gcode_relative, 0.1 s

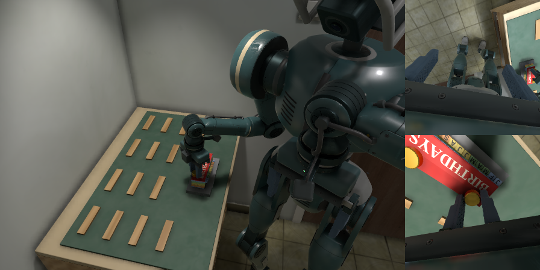R 179 -345 84, 0 1 -100, 14 99 1, 27. L 339 98 438, 0 0 -100, 0 -100 0, 110. Base. Camera 678 199 862, -54 -55 -64, -70 71 -2

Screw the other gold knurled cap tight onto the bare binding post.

T1 G91 G1 X0.2 Y-0.4 Z-0.4 A0.2 B0.1 C9.7 S39.8
